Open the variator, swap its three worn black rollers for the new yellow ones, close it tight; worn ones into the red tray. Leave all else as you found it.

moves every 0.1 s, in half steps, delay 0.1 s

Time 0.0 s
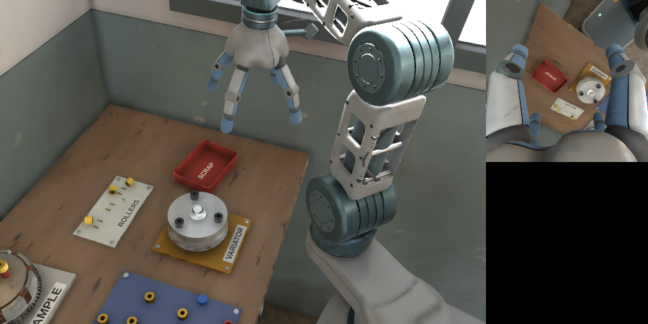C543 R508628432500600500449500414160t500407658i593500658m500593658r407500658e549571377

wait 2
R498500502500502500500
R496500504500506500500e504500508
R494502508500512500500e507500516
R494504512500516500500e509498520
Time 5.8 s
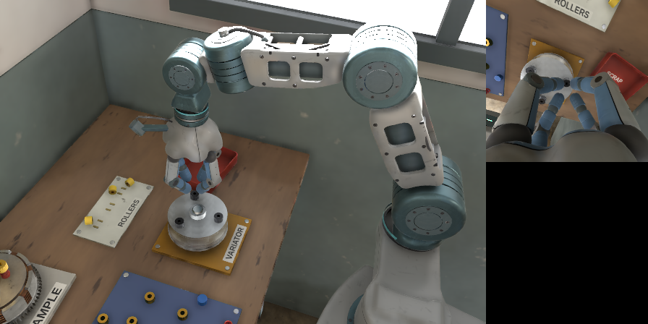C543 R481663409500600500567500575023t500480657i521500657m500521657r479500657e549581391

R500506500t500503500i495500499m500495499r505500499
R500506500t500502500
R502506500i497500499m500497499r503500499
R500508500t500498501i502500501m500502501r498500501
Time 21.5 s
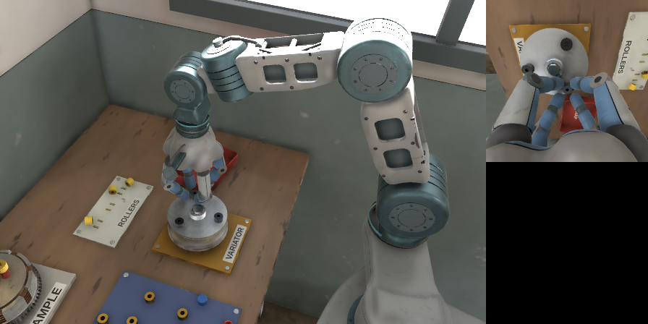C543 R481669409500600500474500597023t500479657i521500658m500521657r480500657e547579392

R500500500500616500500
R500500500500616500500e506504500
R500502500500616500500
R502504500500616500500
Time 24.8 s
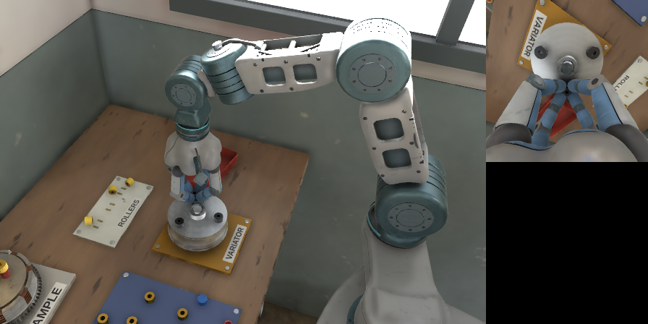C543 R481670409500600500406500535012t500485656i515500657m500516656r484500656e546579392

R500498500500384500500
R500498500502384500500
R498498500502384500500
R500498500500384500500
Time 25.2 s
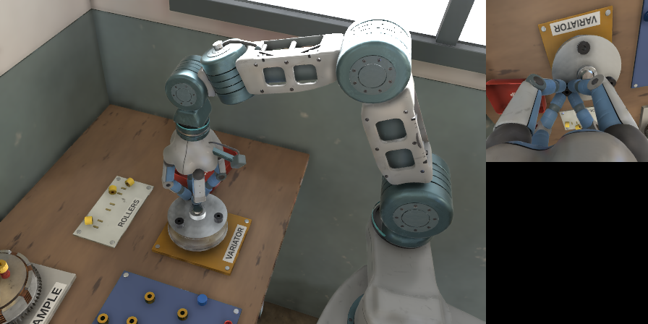C543 R481670409500600500407500463012t500485656i515500657m500516656r484500656e547579392

R500498500500384500500
R500498500500384500500e504506500
R500498500500384500500
R500498500502384500500
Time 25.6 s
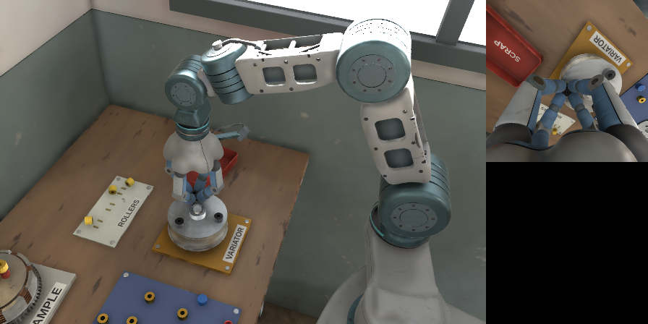C543 R481670409500600500465500406012t500485656i515500657m500516656r484500656e547580392

R498498500502384500500
R500498500500384500500
R500498500500384500500
R500498500500384500500
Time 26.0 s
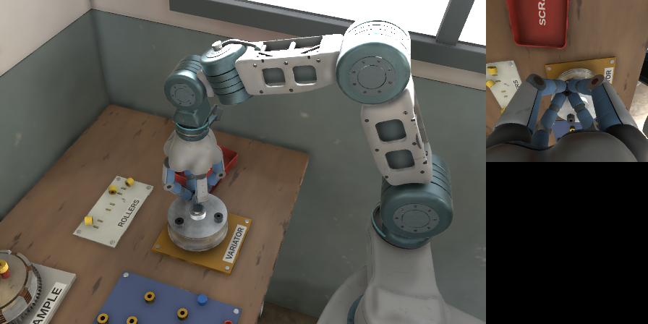C543 R481670409500600500546500411012t500485656i515500657m500516656r484500656e547580392

R500498500500410500500
R500498500500454500500
hold
Rt500510495i482500490m500482490r517500491
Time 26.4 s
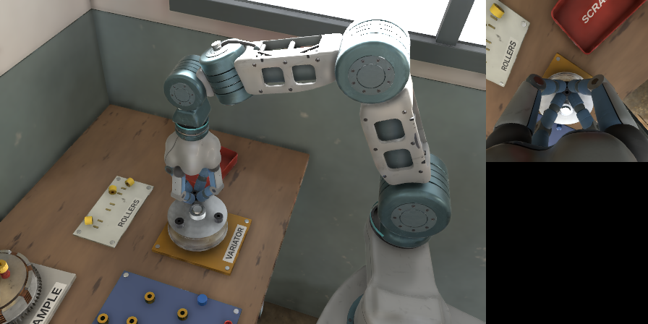C543 R481670409500600500589500454012t500485656i515500657m500516656r484500656e546580392

R500498500500500500500t500507496i486500492m500486492r513500493
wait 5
R500496500
hold
hold
Rt500506497i488500494m500488494r511500494
R500496500500502502500t500502499i496500498m500496498r504500498
R500494500500504502500t500499500i501500500m500501500r499500500
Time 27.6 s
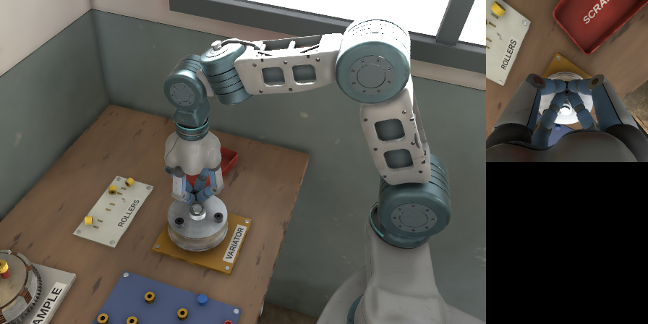C543 R481670409500600500589500454013t500484656i516500657m500516656r484500657e546580392

R500492500500512500500t500497500i503500500m500503500r497500500
R500492500500548500500r498500500
R500494500500590500500e502504500
R500498500500612500500i502500500r499500500
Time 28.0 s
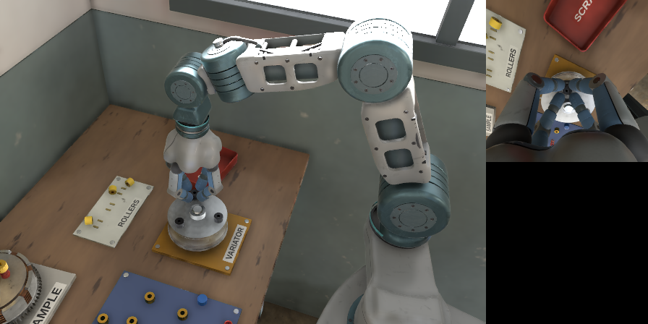C543 R481669409500600500576500434019t500481656i518500657m500519657r481500657e547579392

R500498498500616500500i502500500m500501500r499500500
R500500498500616500500t500499501m500502500r498500500
R500500500498616500500t500498501i502500500
R500500500498616500500m500501501
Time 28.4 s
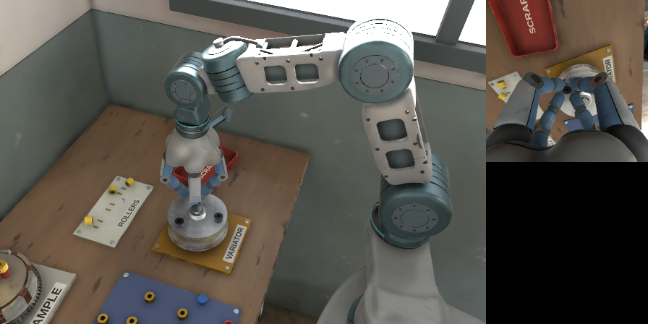C543 R481668409500600500492500400021t500480657i520500657m500520657r479500657e547579392

R500500500500616500500m500501501e500504500
R500500500500614498500
R500500500500616500500
R498500500500616500500
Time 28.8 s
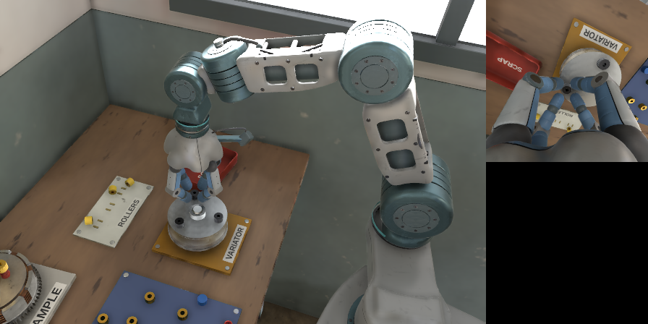C543 R481668409500600500428500431023t500479657i521500657m500521658r479500657e547579392

R500500500500616500500
R502498500500616500500
R500500500500616500500
R500500500500616500500e504504500
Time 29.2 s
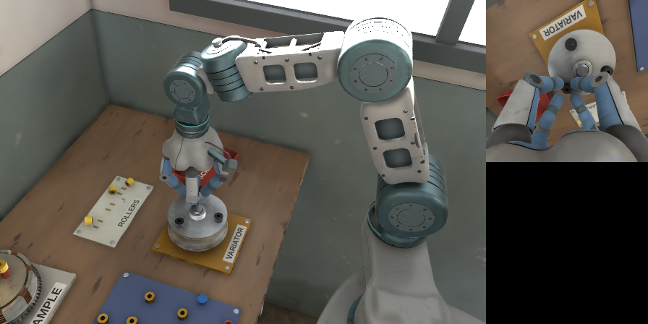C543 R481668409500600500400500507023t500479657i521500657m500521658r479500657e547579391

R500500502500616502500
R502500500500616502500
R498500500498614500500
R500500500498614500500
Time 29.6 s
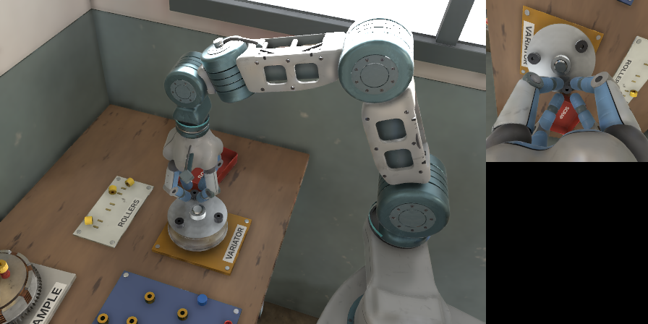C543 R481668409500600500438500579023t500479657i521500657m500521658r479500657e547579391

R500500500500616500500
R500500500500616500500
R500500500500616500500e504502500
R502500500500616500500
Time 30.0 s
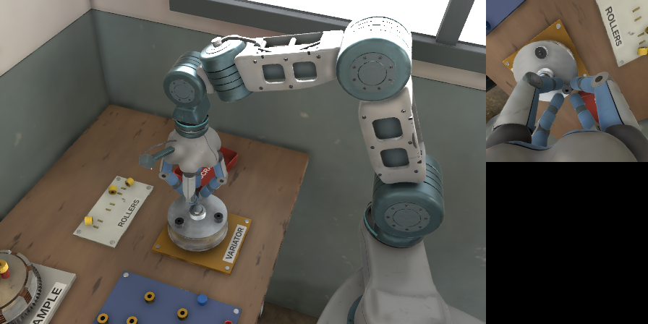C543 R481668409500600500516500599023t500479657i521500657m500521658r479500657e546578392

R502498500500616500500
R498502500500616500500
R498504500500616500500
R500504500500616500500
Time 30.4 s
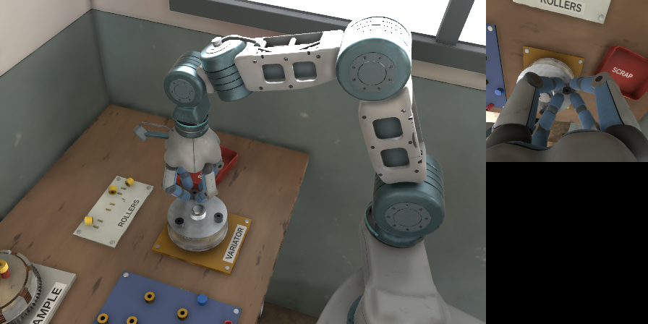C543 R481669409500600500584500554023t500479657i521500657m500521658r479500657e546578392

R500504500500608500500e504502500
R500502500500570500500
R502500500500528500500
hold
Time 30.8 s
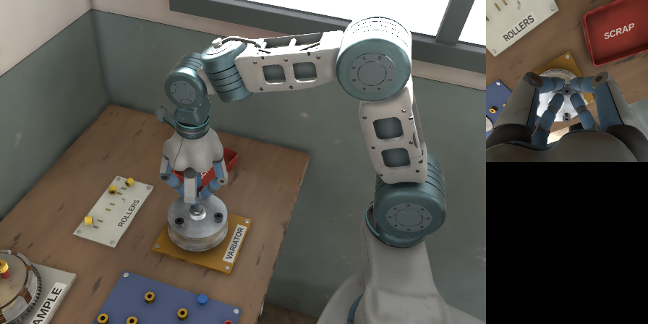C543 R481669409500600500600500495023t500479657i521500657m500521658r479500657e546579392

hold
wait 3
R500502500
hold
hold
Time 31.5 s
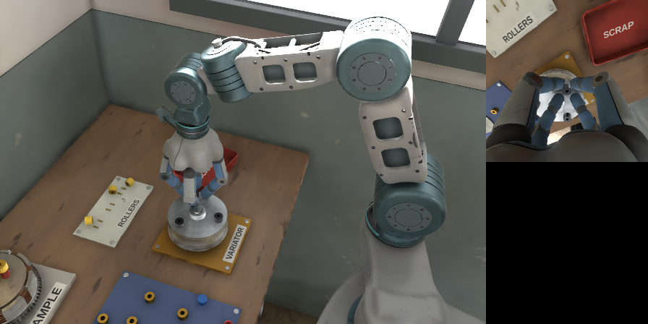C543 R481669409500600500600500495023t500479657i521500657m500521658r479500657e546579392

hold
Rt500504501i496500501m500495500r504500501
R500502500500498500500
R500502500500496500500t500505500i496500500m500495500
R500502500500488500500t500502499m500498499r502500499
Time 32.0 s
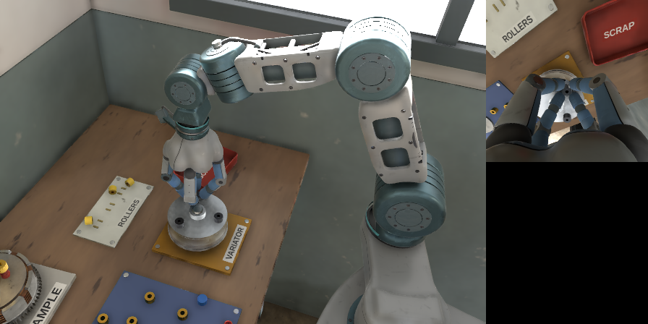C543 R481670409500600500600500496016t500483658i518500658m500518658r482500658e546579392

R500502500500454500500t500507496i491500495m500490495r509500495
R500500500500416500500t500511494i484500491m500483491r517500491
R500500500500396500500t500514492i480500488m500479488r520500488
R500498500500392500500t500514492i479500488m500478487r522500487
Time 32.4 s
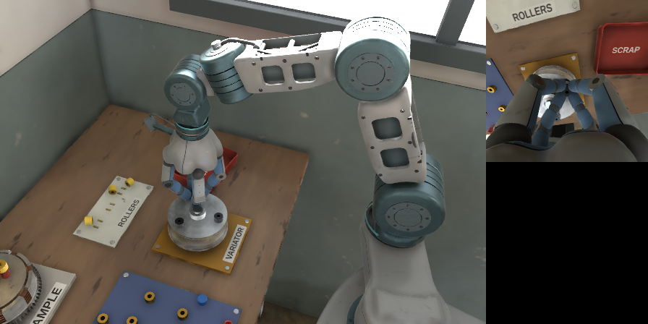C543 R481670409500600500593500536013t500484657i516500656m500516657r484500657e546579392

R500498500500390500500r521500488
R500498500500390502500
R500498500500392502500e508504500
R500498500500392500500
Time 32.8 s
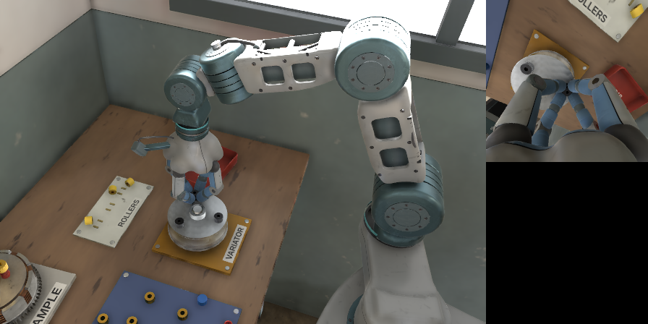C543 R481670409500600500541500591012t500485656i516500656m500516657r484500656e546578392

R500498500500390500500
R500498500500390500500
R500498500500392500500
R500498500500392500500
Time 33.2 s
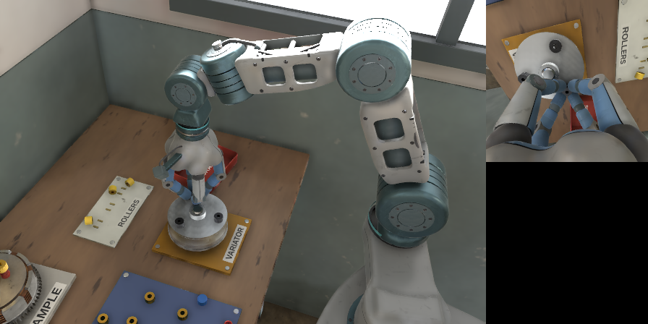C543 R481670409500600500464500593012t500485656i516500656m500516657r484500656e546579392

R500498500500392500500
R500498500500390500500
R500498500500390500500e504504500
R500498500500392500500
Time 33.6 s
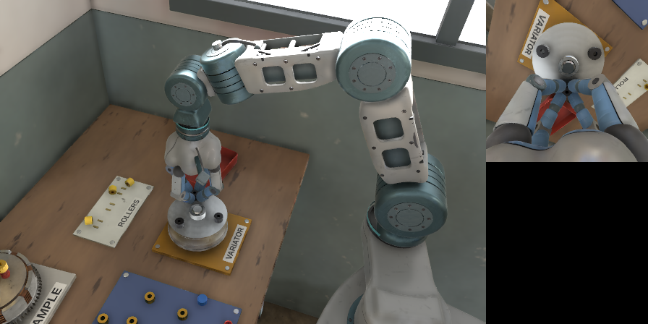C543 R481670409500600500409500541012t500485656i516500656m500516657r484500656e546579392

R500498500500392500500
R500498500500390500500
R500496500500390500500
R500496500502392500500
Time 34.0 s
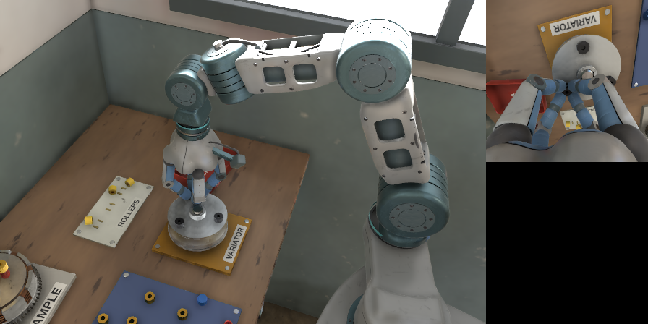C543 R481670409500600499410500456012t500485656i516500656m500516657r484500656e547579392

R500496500502392500500
R500496500500392500500e504504500
R500494500500390500500
R500494500500390500500
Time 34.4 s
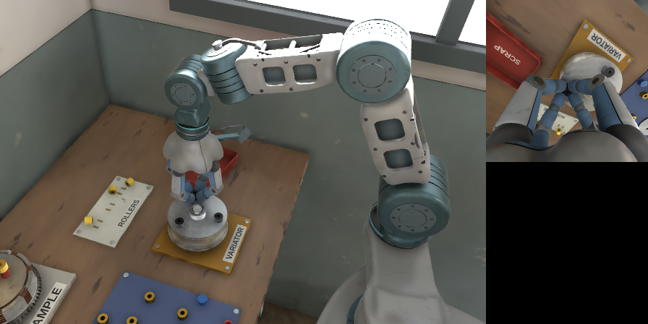C543 R481670409500600500468500405012t500485656i516500656m500516657r484500656e547580392

R500494500502392500500
R500494500500398500500
R500494500500434500500t500513494m500478487
hold
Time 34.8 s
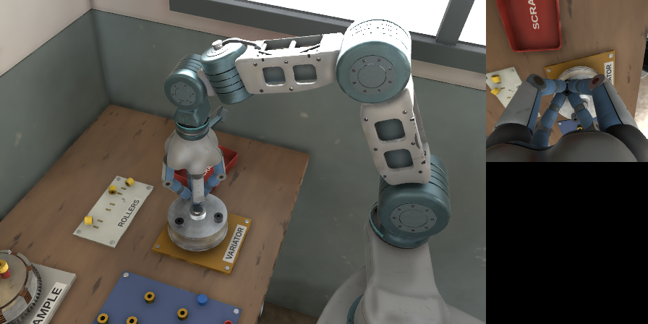C543 R481670409500600499533499406012t500485656i516500656m500516657r484500656e546579392

hold
hold
R500494500500458500500
R500494500500416500500
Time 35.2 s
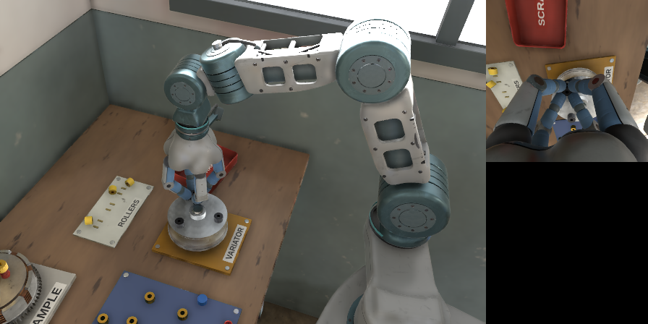C543 R481670409500600500544500410012t500485657i516500656m500516657r484500656e547579392

R500494500500398500500
R500494500500404502500e508506500
R500494500500438502500
R500494500500474500500
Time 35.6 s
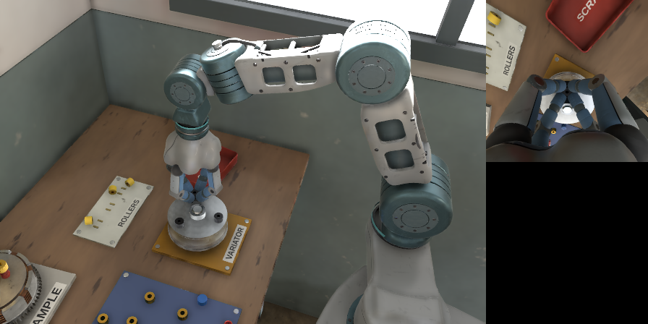C543 R481670409500600500588500453012t500484657i515500656m500516657r484500657e547580392

hold
hold
R500494500500502502500t500510495i485500492m500483490r516500491
R500492500500504500500t500503498i495500497m500494497r506500497
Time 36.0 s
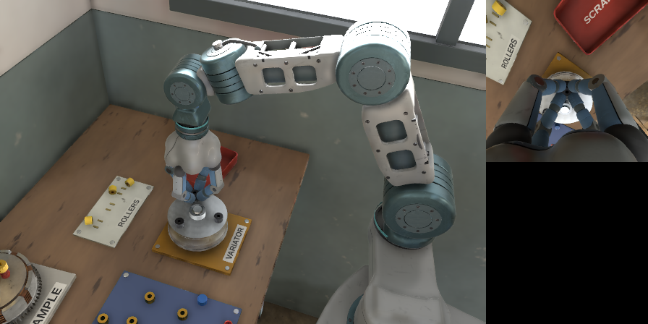C543 R481670409500600500589499455012t500485657i516500656m500516657r484500657e547580392

R500490500502504500500t500499500i501500500m500501500r499500500
R500490500502512500500t500497500i503500500m500503500r497500500
R500492500500550500500t500497500i503500500m500503500r497500500
R500500500498590500500
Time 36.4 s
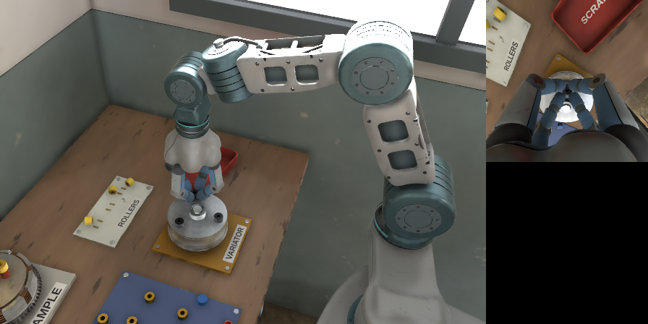C543 R481668409500600500585500448017t500483657i518500657m500518657r482500657e547580392

R500502500500610500500t500498500r498500500
R502500500500616500500t500498500i502500500m500501500
R502502498500616500500m500501500r499500500
R500504498500616500500m500501500
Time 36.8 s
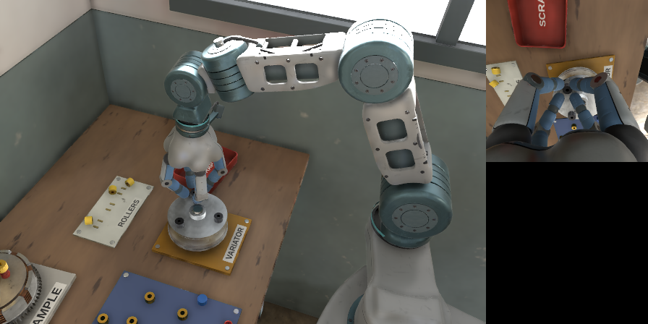C543 R481668409500600500514500401022t500479657i520500657m500520657r480500657e547579392

R500504500500616500500i501500500e496508502
R500504500498608500500i501500500
R502504500498570500500i500500501r499500500
R500502500500528500500
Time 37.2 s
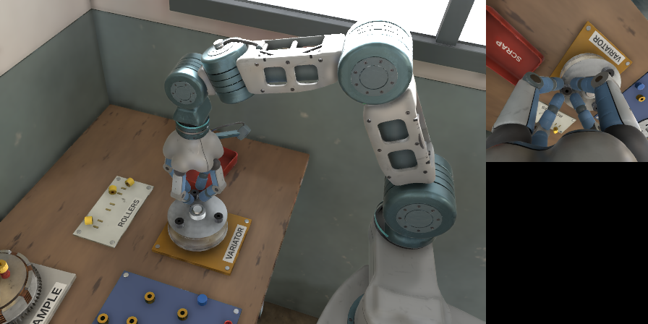C543 R481669409500600500449500414023t500479657i521500657m500521657r480500657e547580392

hold
hold
hold
R500500500500498500500t500504500i495500500m500495500r504500500
hold
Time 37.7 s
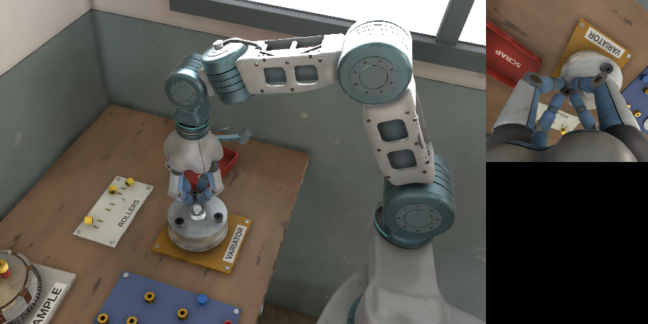C543 R481669409500600500444500417023t500479657i521500658m500521657r479500657e547580392

R500502500500496500500t500504500i495500500
R500502500500488500500t500504500i496500500m500496500r504500500
R500500500500452500500t500503498i494500497m500495497r504500498
R500498500500414500500t500508495i486500492m500486492r513500493
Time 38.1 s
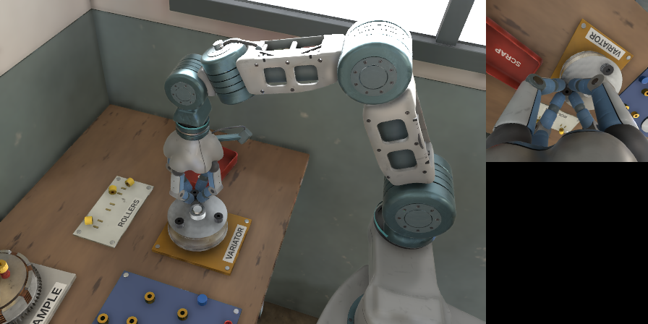C543 R481669409500600500447500415015t500483657i517500658m500517658r482500657e547580392

R500498500500394500500t500513492i478500486m500478487r520500488
R498496500500398500500t500513493i478500487m500478487r521500488
R498496500500434500500r520500488
hold
